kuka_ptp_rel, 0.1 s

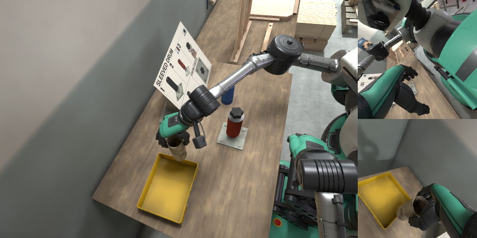R joints 118 -6 -86 61 -104 73 -134, 586 182 198, 0 -1 -100, 92 40 -1, 48, tips 15 14 124, 20 78 125, 4 76 125, -12 70 122, -28 72 109. L joints 109 82 -48 141 145 -83 -24, 233 149 255, 2 0 -100, 9 100 0, 85, tips 15 3 124, 21 -97 125, 4 -97 125, -13 -97 122, -28 -98 106. Torso joints 168. Base. Camera 382 411 775, 33 -46 -82, -90 -40 -14

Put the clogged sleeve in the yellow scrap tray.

R: PTP_REL {A1 -0.57, A2 -2.35, A3 -0.58, A4 -2.09, A5 -0.48, A6 -0.68, A7 0.43}
R: GRIP(32.6)
L: PTP_REL {A1 0.05, A2 0.25, A3 0.12, A4 0.12, A5 0.21, A6 -0.01, A7 -0.08}
L: GRIP(85.7)
